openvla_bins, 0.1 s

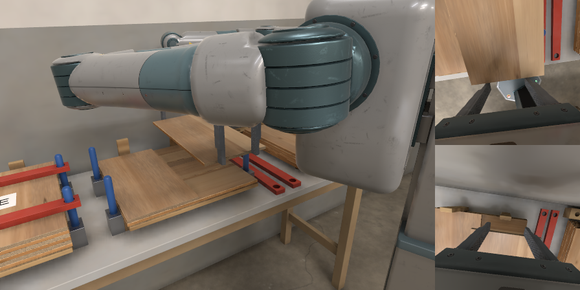R -153 -113 1130, 1 90 43, 86 -23 46, 96. L 57 26 800, 5 93 36, 86 -22 46, 96. Base. Camera 524, -2 -92 -39

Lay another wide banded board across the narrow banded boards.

129 128 128 128 128 128 190 129 128 128 128 128 128 192 128 128 128
